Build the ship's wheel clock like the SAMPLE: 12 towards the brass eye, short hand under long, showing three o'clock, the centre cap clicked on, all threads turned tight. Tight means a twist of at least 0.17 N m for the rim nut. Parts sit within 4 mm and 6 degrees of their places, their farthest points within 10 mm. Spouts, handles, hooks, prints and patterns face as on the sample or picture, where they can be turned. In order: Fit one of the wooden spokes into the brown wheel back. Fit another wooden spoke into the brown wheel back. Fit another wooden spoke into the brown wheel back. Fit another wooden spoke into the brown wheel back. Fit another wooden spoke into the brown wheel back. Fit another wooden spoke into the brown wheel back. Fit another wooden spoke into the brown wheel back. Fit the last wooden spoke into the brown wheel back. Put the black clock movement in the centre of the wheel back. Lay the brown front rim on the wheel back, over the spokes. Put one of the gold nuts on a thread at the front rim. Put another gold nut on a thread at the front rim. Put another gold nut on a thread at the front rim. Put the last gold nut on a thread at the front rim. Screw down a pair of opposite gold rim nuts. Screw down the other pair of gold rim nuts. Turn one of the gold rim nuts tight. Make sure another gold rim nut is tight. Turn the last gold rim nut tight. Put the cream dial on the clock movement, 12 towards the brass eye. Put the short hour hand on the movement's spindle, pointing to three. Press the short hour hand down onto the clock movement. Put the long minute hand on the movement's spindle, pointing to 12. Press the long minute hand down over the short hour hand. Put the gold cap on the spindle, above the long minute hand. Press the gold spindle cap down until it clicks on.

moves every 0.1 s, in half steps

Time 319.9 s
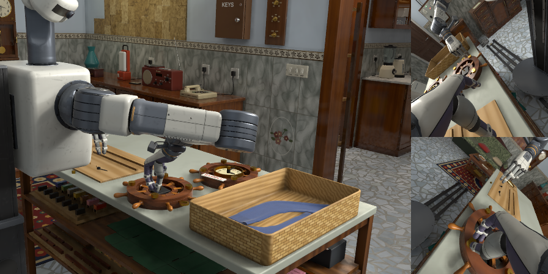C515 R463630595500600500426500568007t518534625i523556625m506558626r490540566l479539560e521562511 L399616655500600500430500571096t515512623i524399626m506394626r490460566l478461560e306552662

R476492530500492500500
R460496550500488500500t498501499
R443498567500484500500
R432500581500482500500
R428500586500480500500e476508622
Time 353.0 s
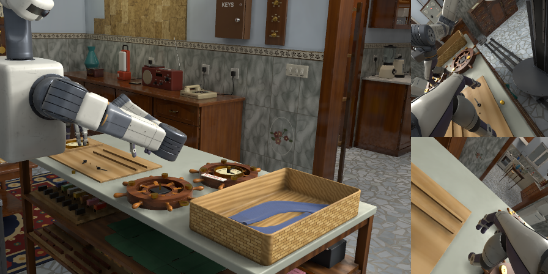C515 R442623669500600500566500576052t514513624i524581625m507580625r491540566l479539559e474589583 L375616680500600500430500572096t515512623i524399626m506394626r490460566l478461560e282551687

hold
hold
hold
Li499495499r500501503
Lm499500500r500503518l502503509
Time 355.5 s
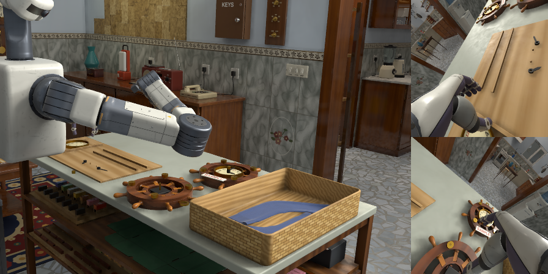C515 R474598636500600500568500574096t515487623i524606624m507606626r491540566l479539559e494574546 L366625745495600499401495489061t515489625i521414626m504414625r488413622l472411609e289551692

R589500405e502478370 L487520628502450504500t500489500i500511500m500512500r500512500l500513500
R591502406e492478370 L487526621500452503500t500491500i500512500m500512500r500512500l500511500
R590500408500502500500e482474375 L492532596500458503500t500491500i500512500m500512500r500512500l500510500
R591500406500504500500e475472382 L495536560502468501500t500499500i500502500m500501500r500506500l500506500
R589498405e468466390 L498532524502480501500t501488497i500507498m500504499r500504500l500506500
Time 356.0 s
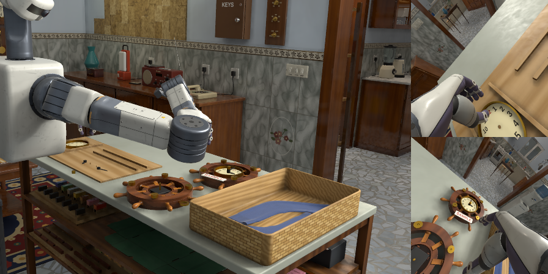C515 R497598613500600500569500572096t515487623i524606624m507606626r491540566l479539559e492568514 L363632771494600497412493454031t515476625i521430626m505430625r488431622l472427610e303553699

R591500404500502500500e463466396 L501520506t500499500i500502500m500501500
R588498407500502500500e462462407 L503506500502498501500t501489497i500509498m500505499
R584500411500504500500 Lt499502501i500500501m499502500
R573500425 Lt500495499i500503500
R552500445 Lt499505502i500498501
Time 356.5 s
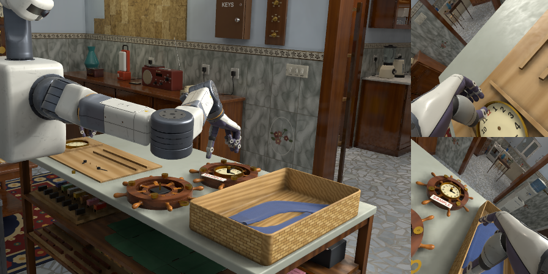C515 R519598591500600500571500570096t515487623i524606624m507606626r491540566l479539559e483559493 L363634771493600497414493450020t515469623i521435625m504433625r488433622l472431609e304553699

R532500467
R514500486
hold
hold
L502510501
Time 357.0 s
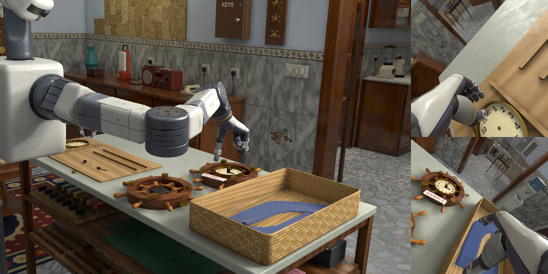C515 R523598587500600500571500570096t515487623i524606624m507606626r491540566l479539559e481558490 L363634771493600497414493450024t515473625i521434625m504433625r488433622l472431609e304553699

L503518500
L503532500
L503540500498500499500t500493500i500505500m500504501r500505500l500506500
L502538501
L502526501t500493500i500506500m500505500r500505500l501506500
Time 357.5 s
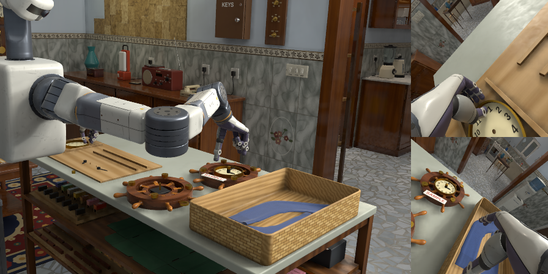C515 R523598587500600500571500570096t515487623i524606624m507606626r491540566l479539559e481558490 L364642771494600496414493450015t515467625i521439626m504437626r488437622l472436610e307557700

L500512500t500494500i500506500m500506500r500505500l501506500
Lt500494500i500506500m500506500r500505500l500506500
Lt500493499i500506499m500506499r500505500l500506500
Lt501492499i500506499m500506499r500505500l500506500
Li500501500m500506500r500505500
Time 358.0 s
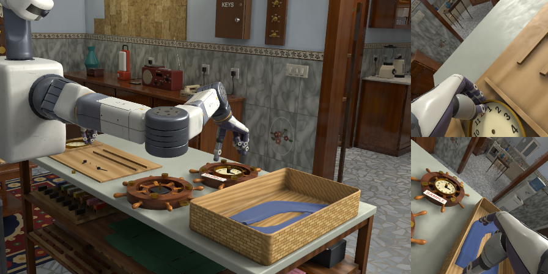C515 R523598587500600500571500570096t515487623i524606624m507606626r491540566l479539559e481558490 L364642771494600496414493450003t514462625i521445626m503445625r488444622l472445610e307558700

Lt501496499i500501500m501500500r500507500l500504500
Lt502484494i499508497m501502498
Lt504471486i499515493m501506495
Lt505464480i499520490m501510494
L500498500t505466481r500505497
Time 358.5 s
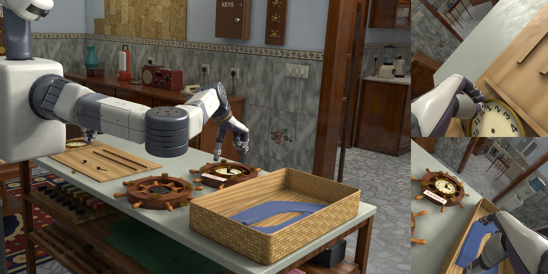C515 R523598587500600500571500570096t515487623i524606624m507606626r491540566l479539559e481558490 L364643771494600496414493450000t515457624i520446625m505446625r488450622l472449610e307558700

L500484500t505468482m500510495r501506497
L504456495500504500500i500521490
L511424483500512500500r501503499
Re500502500 L528414456500522500500e468458489
L546432424500528500500e468466489
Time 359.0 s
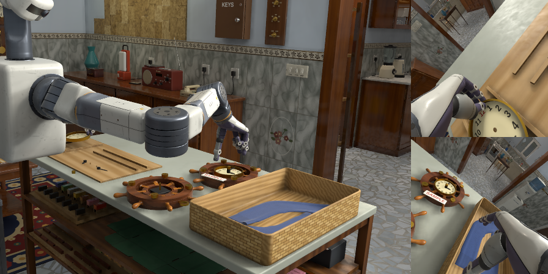C515 R523598587500600500571500570096t515487623i524606624m507606626r491540566l479539559e481558490 L367629766494600497409493459000t515458624i521446625m504447624r488452621l472449610e303552699

L563462399500532500500e475476490
L568486390499532502500e487484494
L570496387499532502500
L569500389499530502500
L572500386498532499500t504467482m501508496r500502499
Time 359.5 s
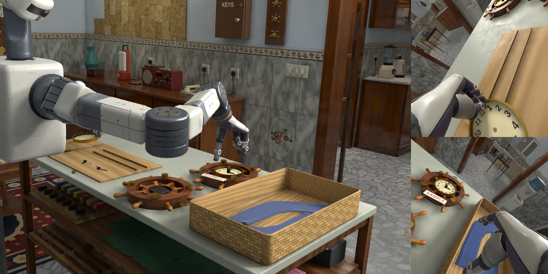C515 R523598587500600500571500570096t515487623i524606624m507606626r491540566l479539559e482558490 L385626739492600500401492485000t515458624i521446625m504447624r488453621l472449610e299548697

L572500386498532499500e524494509
L569500389497532500500e534490512
L569498389499532502500e543486514
L570498387500532500500e550486515
L570498387500532500500
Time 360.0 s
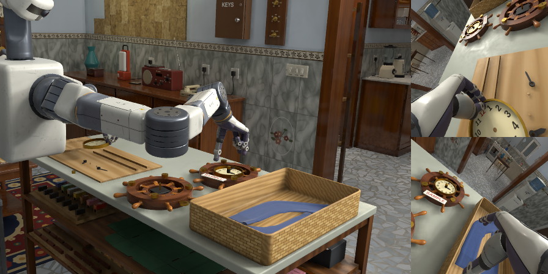C515 R523598587500600500571500570096t515487623i524606624m507606626r491540566l479539559e481558490 L403626711492600502401492513000t515458624i521446625m504447624r488453621l472449610e307546700

L570500387500532500500
L570500387499530502500e574488513
L570500387497530500500e581488511
L570498387498532499500e592488507
L570498387500532500500e598490502
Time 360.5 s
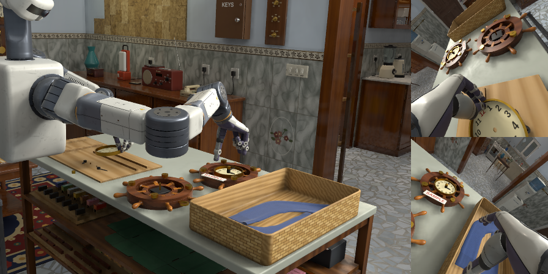C515 R523598587500600500571500570096t515487623i524606624m507606626r491540566l479539559e482558490 L421626683493600503409492540000t515458624i521446625m504447624r488453621l472449610e327543703

L569500389500532500500e606494496
L570500387500532500500
L571498390500530500500
L570498387500532500500t503467483m500508497e611508477
L570498387500532500500e609508470
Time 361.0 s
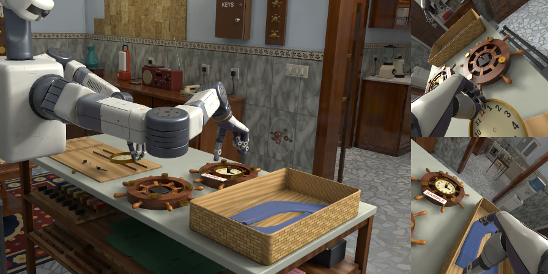C515 R523598587500600500571500570096t515487623i524606624m507606626r491540566l479539559e482558490 L437626658493600505421492561000t515458624i521446625m504447624r488453621l472449610e354543701

L569500389500532500500e608510461
L570500387500532500500e607516453
L569498389500530500500e602520446
L569498389500530500500e603526436
L569500389500532500500e599530428
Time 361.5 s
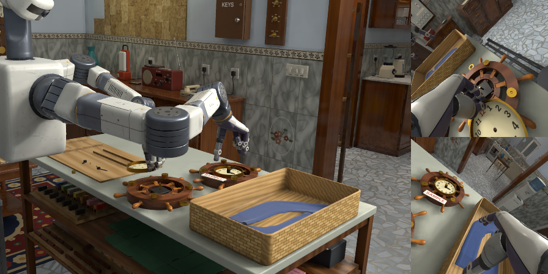C515 R523598587500600500571500570096t515487623i524606624m507606626r491540566l479539559e482558490 L457626628495600507443491582000t515458624i521446625m503447625r488453621l472449610e381547689

L569500389500532500500e595532420
L563500397500528500500e580528420
L554504410500526500500e566544425
Re500500500 L539508436498518499500e540550447
L518516471e514544476
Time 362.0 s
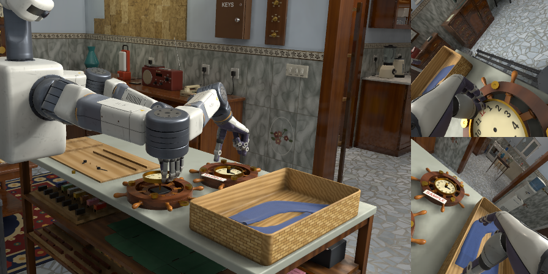C515 R523598587500600500571500570096t515487623i524606624m507606626r491540566l479539559e482558490 L471627606496600507462492592000t515458624i521446625m503447625r488452621l472449610e400558671

L505512494501502498500e505522491
L497510503
hold
hold
Lt502468482i498521489m501508496
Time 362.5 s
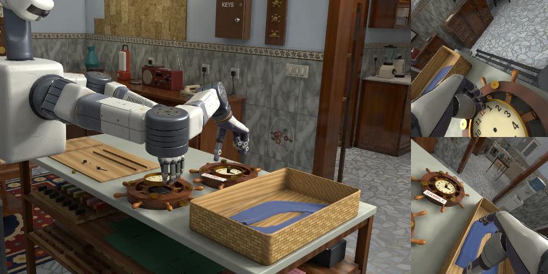C515 R523598587500600500571500570096t515487623i524606624m507606626r491540566l479539559e482558490 L471629606496600508462491592000t515458624i521446625m503447625r488452621l472449610e400561670

hold
L501502498503500503500
L503504497507498503500e507506488
L501508496509498505500
L501512496508498506500e506512487
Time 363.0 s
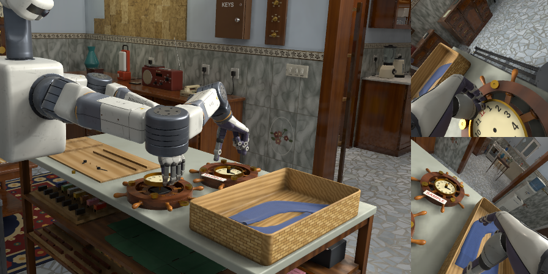C515 R523598587500600500571500570096t515487623i524606624m507606626r491540566l479539559e481558490 L471630606494599512462487591000t515458624i521446625m504447625r488452621l472449610e402562668

L501512498e507514488
L500510500503500503500e498520496
L500510500e496520499
L500510500e496520499
hold
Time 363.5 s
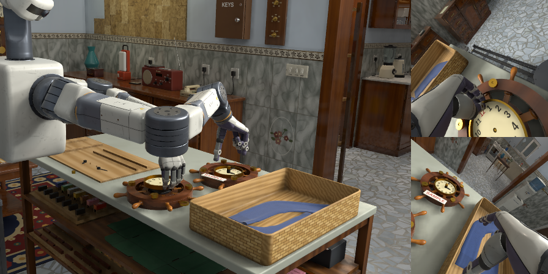C515 R523598587500600500571500570096t515487623i524606624m507606626r491540566l479539559e481558490 L471633606492599514462484591000t515458624i521446625m504447625r488452621l472449610e402566666

hold
L500498500
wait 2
L500504500
L500510500e496518499
L498518499501500498500e494528498
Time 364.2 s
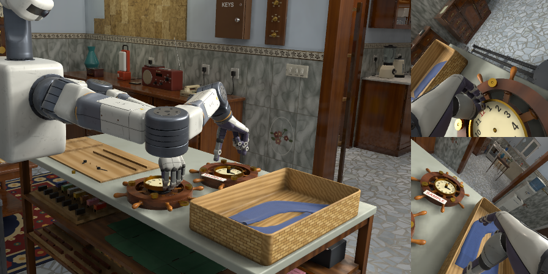C515 R523598587500600500571500570096t515487623i524606624m507606626r491540566l479539559e481558490 L471634606492599514462484591000t515458624i521446625m504447625r488452621l472449610e402568666

L498524499e495528496
L498522499e495524496
L500516500500498500500t501475488i499516493m501506497r500501499e494524498
L500506500t500491497i500506498m500502499e493520499
Lt500501500i500499500m500499500r500499500l500499500e496514499
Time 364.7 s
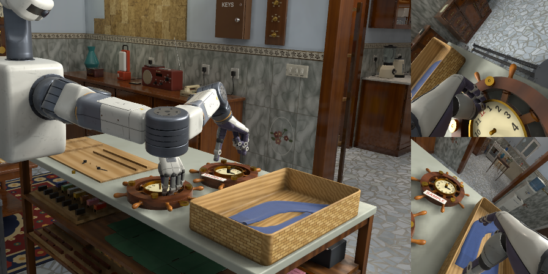C515 R523598587500600500571500570096t515487623i524606624m507606626r491540566l479539559e481558490 L471638606493599514461484591000t515459624i522446625m504446625r487452621l472449610e400575666

Lt500503500i500497500m500497500r500497500l500496500
Lt500504499i500495500m500495500r500496500l500495500
Lt500509499i500491500m500491500r500488501l500488500
Lt500507500i499495500m500490501r500489501
Lm500490501r500491500
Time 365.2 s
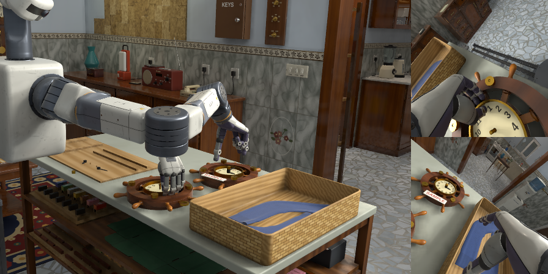C515 R523598587500600500571500570096t515487623i524606624m507606626r491540566l479539559e481558490 L471638606493599514461485591014t515468624i521438625m504440624r487441622l472438610e400575666

Lt500501501m500492502
Lm500493502e500506497
L500500497m500493503
L500494497497500497500m500493503e495510503
L500484500493502497500e490510510
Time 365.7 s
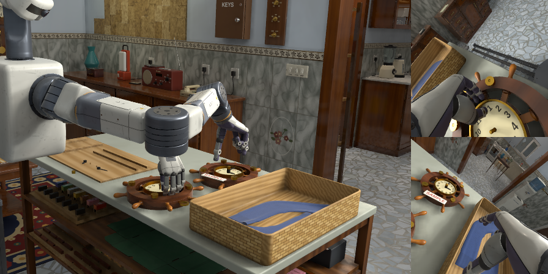C515 R523598587500600500571500570096t515487623i524606624m507606626r491540566l479539559e481558490 L471637606493599514461485591017t515469625i521438625m504437624r487437621l472435610e399576666

L499468502487502494500
L499456504482500491500m500502500
L497458503482500491500m500506499
L499470502487500494500
L500484500
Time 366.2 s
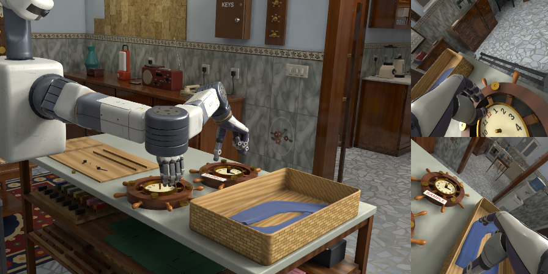C515 R523598587500600500571500570096t515487623i524606624m507606626r491540566l479539559e481558490 L471628606500600501461499592017t515469625i521438625m504437626r487437621l472435610e395578671

hold
L500500500500500500500
hold
hold
Lt500501500i500498501m500501499
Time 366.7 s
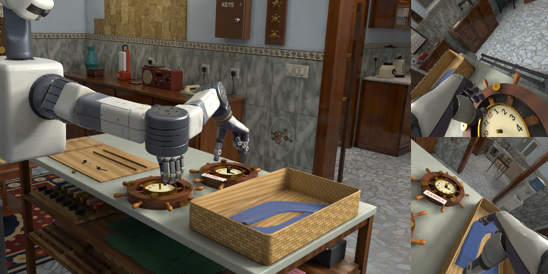C515 R523598587500600500571500570096t515487623i524606624m507606626r491540566l479539559e481558490 L471628606500600500461500592017t515469625i521438625m504437626r487437621l472435610e395578671

Lt500510502i499487503m500508494r500505498l501501499
Lt500525502i497472502m501518476r502517485l504512494
Lt500536499i495465498m502519459r503524465l507522479
Lt501532496i496471495m502508461r502517456l506523461
Lm501501479r501505467l503510462
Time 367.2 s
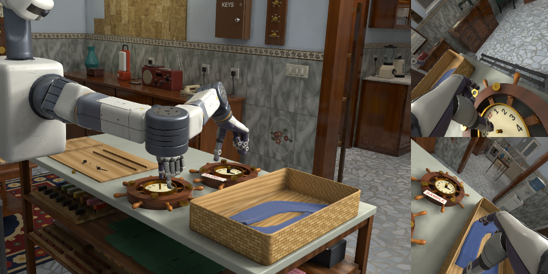C515 R523598587500600500571500570096t515487623i524606624m507606626r491540566l479539559e481558490 L471628606500600500461500592060t515504625i516401625m506458584r490462585l479459586e395578671

Lm500500493r500499484l500502474
Lm500499496l501500492
Lr500499496l500500496
Lm500499498r500500498l500500498
L491500508500498500500r500499499
